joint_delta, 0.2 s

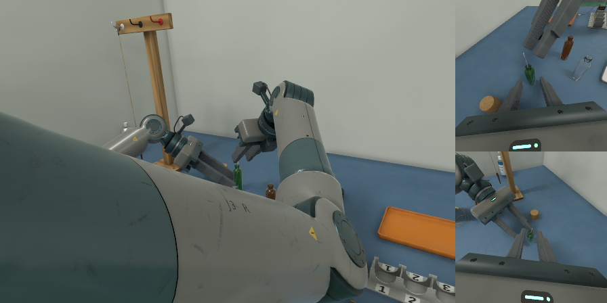R joints 52 8 -40 74 -116 71 -26, 751 84 113, 21 70 -68, 91 -39 -11, 30. L joints 29 17 -16 89 -127 70 -34, 743 127 34, 49 -60 -63, -78 -63 0, 48. Torso joints 725. Camera 185 -402 418, 68 64 -36, 67 -74 -7

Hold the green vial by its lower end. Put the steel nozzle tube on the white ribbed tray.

R499485493475492482490500 L506482496472486489487500
